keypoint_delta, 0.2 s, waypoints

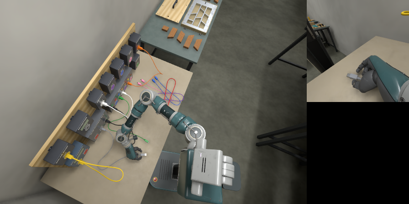R 11 1182 96, 62 78 1, 1 0 -100, 14, tips 15 27 124, 15 68 125, 7 43 74, -10 40 66, -21 39 59. Base. Camera 1211, 8 91 40, 100 -9 0

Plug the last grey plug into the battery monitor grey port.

R507512500500501496500501505t500500500i500500500m500500499r500500499l500500500 B500500500
